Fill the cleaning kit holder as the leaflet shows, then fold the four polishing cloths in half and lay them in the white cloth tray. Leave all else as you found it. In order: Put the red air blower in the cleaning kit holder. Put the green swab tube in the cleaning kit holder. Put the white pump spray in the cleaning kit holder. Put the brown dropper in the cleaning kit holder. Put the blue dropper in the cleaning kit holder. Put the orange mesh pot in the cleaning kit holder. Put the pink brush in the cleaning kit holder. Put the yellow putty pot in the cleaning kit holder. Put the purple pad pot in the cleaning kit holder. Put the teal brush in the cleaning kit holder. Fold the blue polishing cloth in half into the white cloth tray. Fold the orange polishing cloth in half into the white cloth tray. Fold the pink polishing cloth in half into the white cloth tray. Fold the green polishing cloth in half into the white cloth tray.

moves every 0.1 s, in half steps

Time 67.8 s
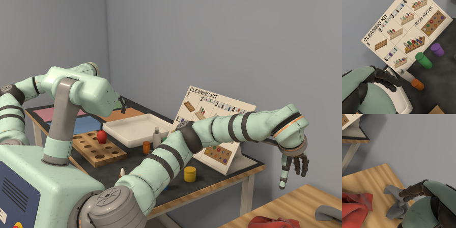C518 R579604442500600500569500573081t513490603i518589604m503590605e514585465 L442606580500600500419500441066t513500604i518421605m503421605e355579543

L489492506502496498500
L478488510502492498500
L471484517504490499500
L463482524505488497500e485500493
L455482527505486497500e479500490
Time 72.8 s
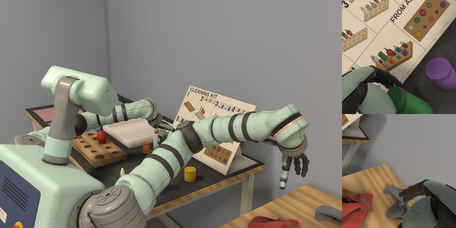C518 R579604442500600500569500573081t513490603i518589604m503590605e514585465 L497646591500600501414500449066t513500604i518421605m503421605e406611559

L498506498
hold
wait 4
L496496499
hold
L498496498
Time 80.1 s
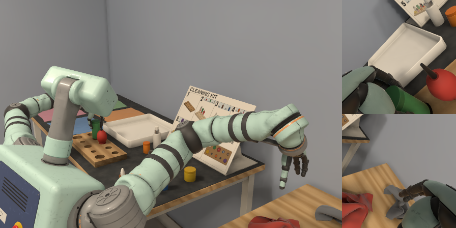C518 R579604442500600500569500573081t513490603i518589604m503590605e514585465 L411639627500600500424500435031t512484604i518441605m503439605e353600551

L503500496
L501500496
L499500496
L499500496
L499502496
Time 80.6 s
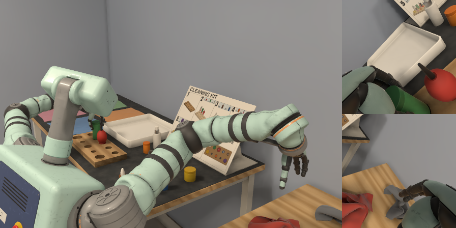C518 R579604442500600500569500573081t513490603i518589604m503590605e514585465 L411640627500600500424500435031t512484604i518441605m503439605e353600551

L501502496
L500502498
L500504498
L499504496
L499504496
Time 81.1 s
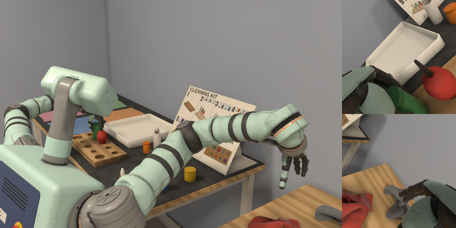C518 R579604442500600500569500573081t513490603i518589604m503590605e514585465 L411642627500600500424500435031t512484604i518441605m503439605e353600551

L501504496
L500504498
L498504498
L499502496
L501500496
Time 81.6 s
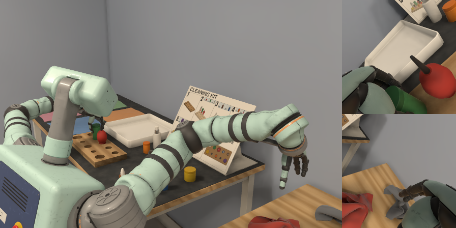C518 R579603442500600500569500573081t513490603i518589604m503590605e514585465 L411644627500600500424500435031t512484604i518441605m503439605e353601551

L501502496
L500504498
L500496498
L501496496
Lt502484496
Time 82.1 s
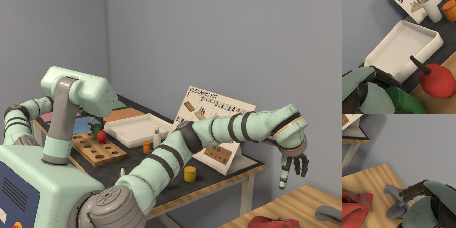C518 R579604442500600500569500573081t513490603i518589604m503590605e514585465 L411644627500600500424500435031t512484604i518441605m503439605e353601552

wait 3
Lt502485497i499509498m501506499
Lt501493499i500504499m500503499
Lt500501500i500499500m500499500
hold
Lt500501500i500498500m500498500
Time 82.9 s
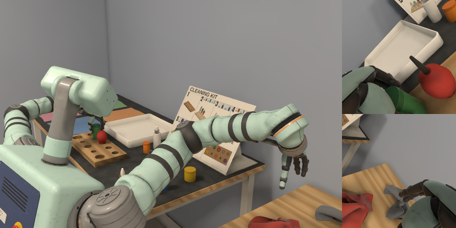C518 R579604442500600500569500573081t513490603i518589604m503590605e514585465 L411644627500600500424500435034t512485604i518440605m503438605e353601551

Lt500502500i500498500m500498500
Lt500504500i500496500m500496500
Lt500509500i500490500m500491500
Lt501512500i500486500m500487500
Lt501509500
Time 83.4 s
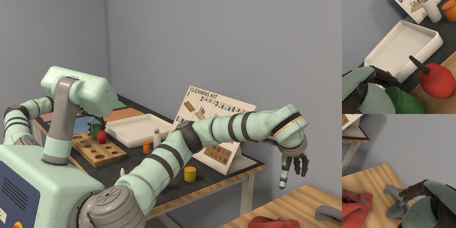C518 R579603442500600500569500573081t513490603i518589604m503590605e514585465 L411644627500600500424500435056t512495604i518427605m503427605e353601551

hold
hold
hold
hold
L498490498
L498480498
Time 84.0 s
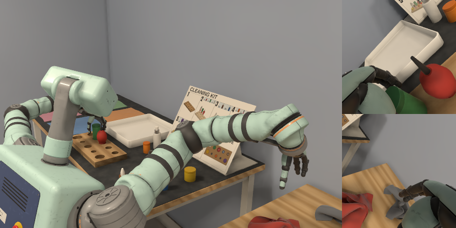C518 R579604442500600500569500573081t513490603i518589604m503590605e514585465 L411643627500600500424500435062t513498604i518424605m503423605e353601551

L501466496
L501452496
L499436496
L501424496
L516422493
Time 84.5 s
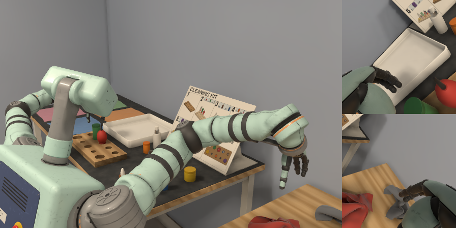C518 R579603442500600500569500573081t513490603i518589604m503590605e514585465 L412627627500600500424500435062t513498604i518424605m503423605e355598552

L536430490500502500500
L559454488500504500500
L578480483502506500500
L584492482
L584496482500504500500
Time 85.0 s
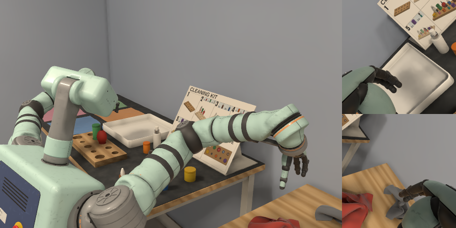C518 R579604442500600500569500573081t513490603i518589604m503590605e514585465 L430620624499600500422500438062t513498604i518424605m503423605e366598556

L585496480500506498500
L584496482502506498500
L584496482
L584496482500504500500
L584496482500506500500
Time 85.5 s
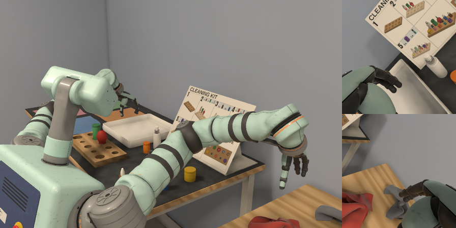C518 R579604442500600500569500573081t513490603i518589604m503590605e514585465 L454620620500600500419499442062t513498604i518424605m503423605e382600560

L585496480500506498500
L583496480502504498500
L582498482502504500500e579492491
L582502482502506500500
L578510483502506498500
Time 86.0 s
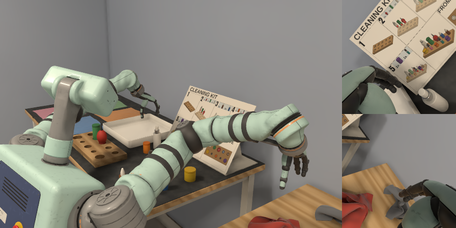C518 R579604442500600500569500573081t513490603i518589604m503590605e514585465 L478621616500600500416500446062t513498604i518424605m503423605e403598559

L555538487
L530564491
L511574496
L500572498
L496560497
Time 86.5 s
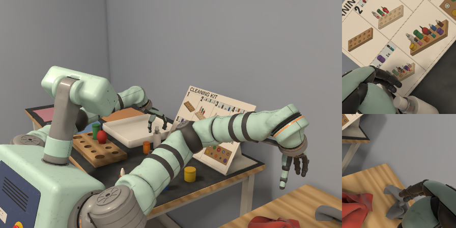C518 R579604442500600500569500573081t513490603i518589604m503590605e514585465 L484639615500600500416500446062t513498604i518424605m503423605e407607559

L499548496
L499530496
L499516496
L496506497
hold
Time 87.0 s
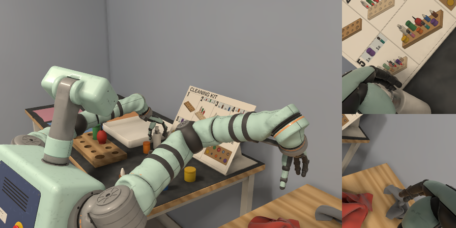C518 R579604442500600500569500573081t513490603i518589604m503590605e514585465 L484646615500600500416501446062t513498604i518424605m503423605e406611559

hold
L499496496
Lt500496500i500503500m501503500
Lt500493500i500505500m501505500
Li500505500m500505500
Lt500494500i500505500m500505500
Lt500495500i500505500m500505500
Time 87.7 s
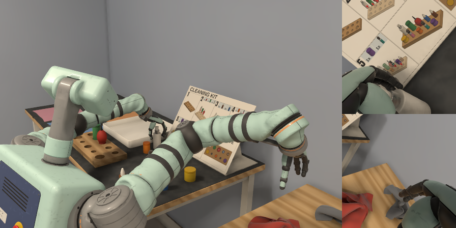C518 R579604442500600500569500573081t513490603i518589604m503590605e514585465 L484646615500600500416500446049t513491604i518430605m503429605e405611559

Lt500495500i500505500m500505500
Lt500496500i500505500m500505500
Lt500496500i500505500m500505500
Lt500496500i500505500m500505500
Lt500496500i500505500m500505500
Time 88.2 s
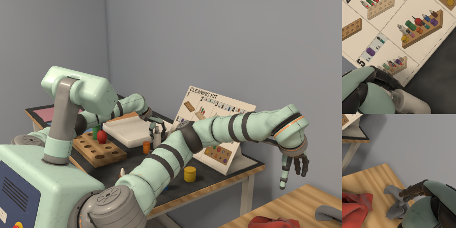C518 R579604442500600500569500573081t513490603i518589604m503590605e514585465 L484646615500600500416500446035t513485604i518438605m504437605e405611559

Lt500496500i500505500m500505500
Lt500496500i500505500m500505500
Lt500499500i500501500m500501500
Lt500493499i500503499m500502499
Lt501487497i499507498m500503498
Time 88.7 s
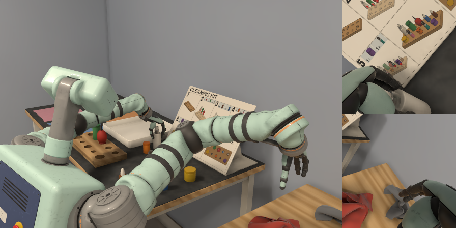C518 R579604442500600500569500573081t513490603i518589604m503590605e514585465 L484646615500600500416501446031t513483604i518441605m504439605e406611559

Lt501483496i499510497m500505498
hold
Li500511498m500507499
hold
hold
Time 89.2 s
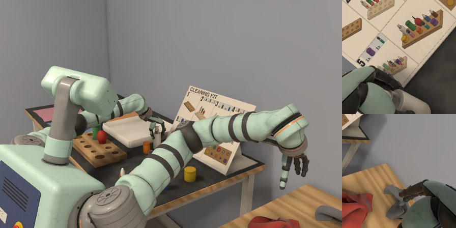C518 R579604442500600500569500573081t513490603i518589604m503590605e514585465 L484646615500600500416501446029t513482604i518441605m503440605e405611559

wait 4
L496496497
hold
hold
hold
L499490496
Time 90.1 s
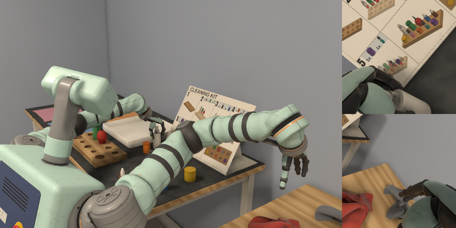C518 R579604442500600500569500573081t513490603i518589604m503590605e514585465 L484646615500600500416501446029t513482604i518442605m503440606e405611559

L499480496
L499464496
L499450496
L497434495
L492422499
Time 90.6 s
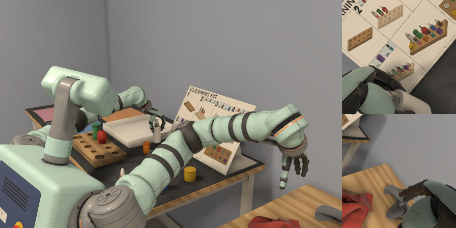C518 R579604442500600500569500573081t513490603i518589604m503590605e514585465 L484638615500600500416500446029t513482604i518442605m503440606e407607559

L479424504500498500500
L461434512500496500500
L440454520500494500500e477474504
L426474528500492500500
L422486529500492500500
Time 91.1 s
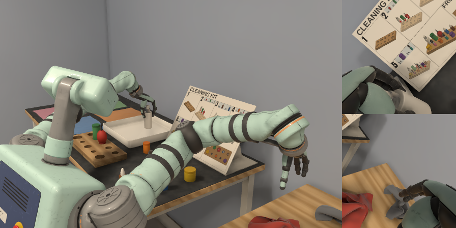C518 R579604442500600500569500573081t513490603i518589604m503590605e514585465 L472621620500600500418501443029t513482604i518442605m503440606e401599559

L422490529500492502500
L422488529500492502500
L422488527500492500500
L422490527500492500500
L422490529500492500500
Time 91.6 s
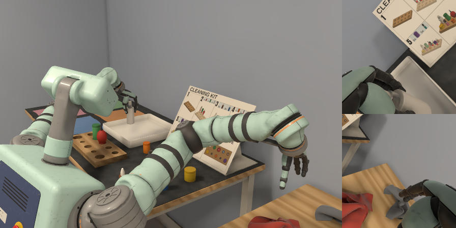C518 R579604442500600500569500573081t513490603i518589604m503590605e514585465 L450619629500600500423500437029t513482604i518442605m503440606e389599560

L422490527500492500500
L423490525500492502500
L421490523500492502500
L421490521502492500500
L420492516502492500500
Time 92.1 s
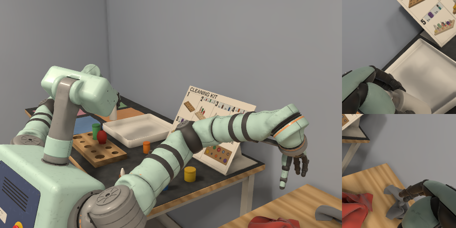C518 R579604442500600500569500573081t513490603i518589604m503590605e514585465 L428618637500600500428500431029t513482604i518442605m503440606e381597559

L419494510500492500500
L417494508500492502500
L418498506500492502500
L424514503500494500500
L437532501500494500500
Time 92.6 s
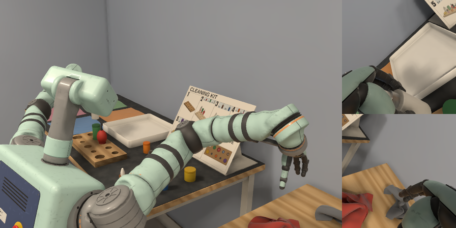C518 R579604442500600500569500573081t513490603i518589604m503590605e514585465 L406619641500600500433500426029t513482604i518442605m503440606e371598558

L462552499e469518493
L486564498
L497560495
L501548494
L501530494
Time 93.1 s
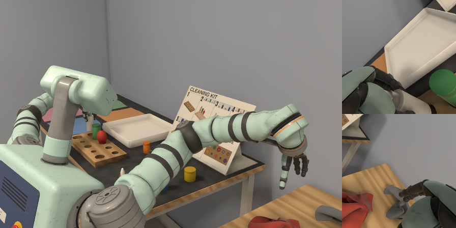C518 R579604442500600500569500573081t513490603i518589604m503590605e514585465 L401635641499600500434499425029t513482604i518442605m503440606e363603556

L499516496
L499504496
hold
hold
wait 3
L503494494
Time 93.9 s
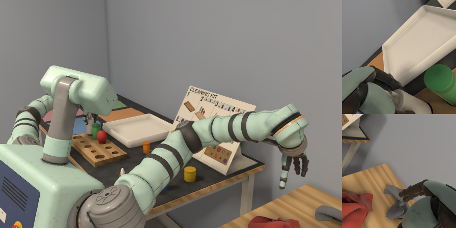C518 R579604442500600500569500573081t513490603i518589604m503590605e514585465 L401638641500600499434499425029t513482604i518442605m503440606e362604556

hold
hold
L499496496t500484496i499510497m501507497
hold
L500496498
L500498500
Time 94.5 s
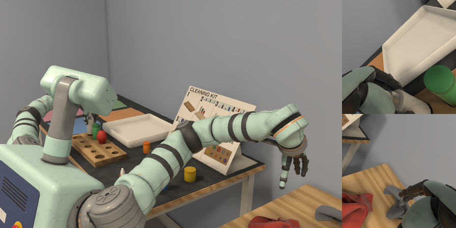C518 R579603442500600500569500573081t513490603i518589604m503590605e514585465 L401638641500600499434499425029t513483604i518442605m504440605e362604556

hold
L501500496
L501500496
L499500496
L499500496
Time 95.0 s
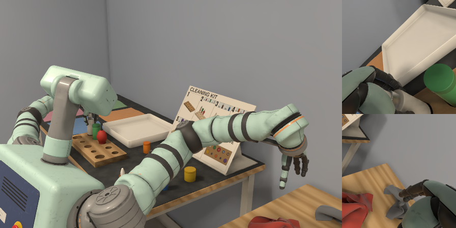C518 R579604442500600500569500573081t513490603i518589604m503590605e514585465 L401639642500600499434499425029t513483604i518442605m504440605e363605556

L501500496
L501502496
L499504496
L499504496
L501504496
